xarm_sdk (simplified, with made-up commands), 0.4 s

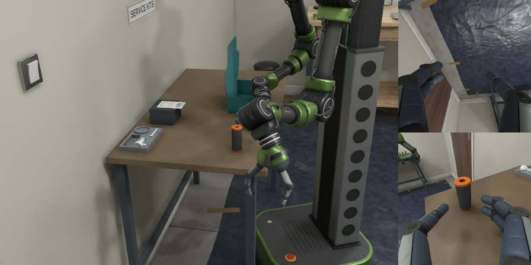R 323 39 883, 73 60 -33, 64 -77 0, 59, tips 0 -39 145, 12 38 146, -12 38 146. L 421 550 894, 18 13 -98, -70 71 -3, 79, tips 0 48 146, 12 -48 147, -12 -48 147. Base. Camera 788 1547 1596, -16 -89 -43, -98 20 -4
right.set_servo_cartesian([322.9, 39.4, 883.2, 179.7, -70.7, 40.1])
right.set_gripper_position(400)
right.move_thumb(0.0, -38.6, 145.2)
right.move_index(11.5, 37.9, 146.2)
right.move_middle(-11.5, 37.9, 146.2)
left.set_servo_cartesian([421.2, 549.7, 894.1, -178.1, 12.6, -135.2])
left.set_gripper_position(535)
left.move_thumb(0.0, 48.5, 145.6)
left.move_index(11.5, -48.3, 146.5)
left.move_middle(-11.5, -47.7, 146.6)
base.move(0.0, 0.0, 0.0)

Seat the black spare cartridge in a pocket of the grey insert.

right.set_servo_cartesian([336.5, 52.0, 876.3, 180.2, -70.9, 39.7])
right.set_gripper_position(381)
right.move_thumb(0.0, -35.6, 145.2)
right.move_index(11.5, 35.5, 146.2)
right.move_middle(-11.5, 35.5, 146.2)
left.set_servo_cartesian([421.1, 549.5, 894.2, -178.1, 12.6, -135.2])
left.set_gripper_position(537)
left.move_thumb(0.0, 48.7, 145.5)
left.move_index(11.5, -47.9, 146.5)
left.move_middle(-11.5, -48.5, 146.5)
